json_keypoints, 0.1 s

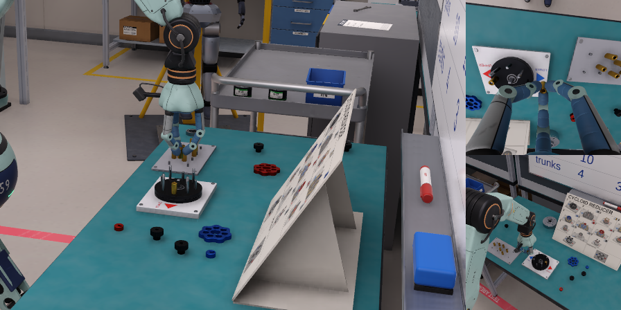R 429 112 89, 0 2 -100, 34 94 1, 7, tips 0 -12 146, 10 6 146, -10 6 147. Base. Camera 957 -1376 656, -25 90 -34, 96 28 5
{"arm": {"points": [428.4, 109.8, 208.9, 424.0, 98.9, 88.7, 433.2, 124.3, 89.1], "thumb": [0.0, -11.7, 146.0], "index": [9.9, 5.7, 146.4], "middle": [-10.0, 5.7, 146.7]}, "base": [0.0, 0.0, 0.000]}

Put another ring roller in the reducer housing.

{"arm": {"points": [454.6, 60.9, 219.9, 452.7, 51.9, 99.8, 457.3, 71.4, 100.0], "thumb": [0.0, -2.2, 141.5], "index": [-2.7, -1.3, 138.4], "middle": [4.0, -2.3, 138.7]}}
